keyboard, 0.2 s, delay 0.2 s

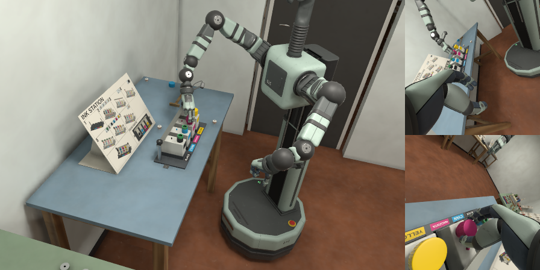R 3 920 1379, 0 100 0, 18 0 -98, 31, tips 12 17 104, 20 60 105, 5 61 105, -9 34 50. L 268 853 906, 0 100 0, 41 0 -91, 39, tips 13 -14 105, 20 -65 105, 5 -65 105, -8 -34 56. Base. Camera 1864, 4 59 80, 100 -7 0

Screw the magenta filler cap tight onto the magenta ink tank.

R> e22 x14 thumb 0 -3 0 middle 0 1 1 ring 0 1 -1 L> x1
